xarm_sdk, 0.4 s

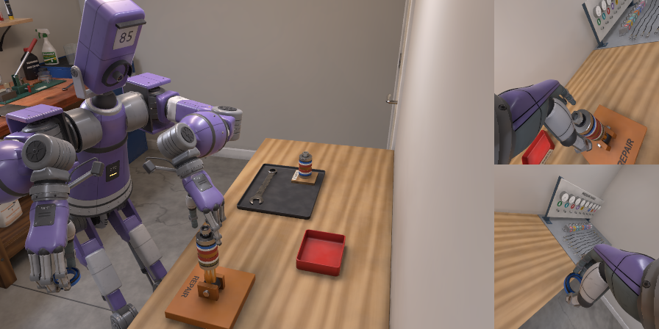R 508 -398 277, 0 -1 -100, 71 -70 1, 42, tips 14 19 124, 21 75 125, 4 76 125, -12 71 122. L 566 -97 215, 1 0 -100, -98 18 -1, 53, tips 15 0 124, 15 -93 125, 6 -43 74, -10 -40 66. Base. Camera 1135 -622 775, -57 69 -45, 78 62 -4
right.set_servo_cartesian([507.9, -398.2, 276.6, 179.4, 0.2, 45.4])
right.set_gripper_position(374)
right.move_thumb(14.5, 18.6, 124.2)
right.move_index(21.0, 75.2, 125.3)
right.move_middle(3.9, 76.5, 125.4)
right.move_ring(-12.4, 70.6, 121.7)
left.set_servo_cartesian([566.1, -97.5, 214.6, -179.3, 0.1, -100.2])
left.set_gripper_position(470)
left.move_thumb(15.4, -0.3, 124.1)
left.move_index(14.9, -93.3, 125.4)
left.move_middle(5.8, -43.5, 74.3)
left.move_ring(-9.7, -40.2, 66.0)
base.move(0.0, 0.0, 0.0)

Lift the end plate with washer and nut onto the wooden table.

right.set_servo_cartesian([507.7, -398.0, 276.2, 179.4, 0.3, 45.5])
right.set_gripper_position(242)
right.move_thumb(16.5, 35.6, 121.2)
right.move_index(20.3, 65.2, 123.5)
right.move_middle(3.9, 69.7, 124.1)
right.move_ring(-12.4, 71.0, 121.8)
left.set_servo_cartesian([566.5, -97.7, 207.5, -179.1, 0.0, -100.2])
left.set_gripper_position(466)
left.move_thumb(15.4, -0.3, 124.0)
left.move_index(14.9, -93.0, 125.2)
left.move_middle(5.8, -43.5, 73.7)
left.move_ring(-9.7, -40.3, 66.3)
base.move(0.1, 0.0, 0.0)
